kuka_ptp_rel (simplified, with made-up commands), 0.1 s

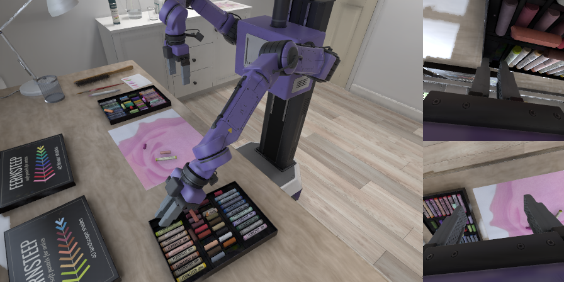R joints 131 22 65 90 96 102 -154, 485 -59 175, 0 0 -100, 0 100 0, 94. L joints 115 4 -21 54 65 -34 -42, 777 367 39, 67 -6 -74, 7 100 -2, 16. Torso joints 567. Camera 882 729 581, -44 -63 -64, -82 57 0

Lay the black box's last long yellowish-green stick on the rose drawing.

L: PTP_REL {A1 -0.11, A2 0.12, A3 -0.04, A4 -0.26, A5 -0.06, A6 -0.16, A7 0.13}
L: GRIP(18.0)
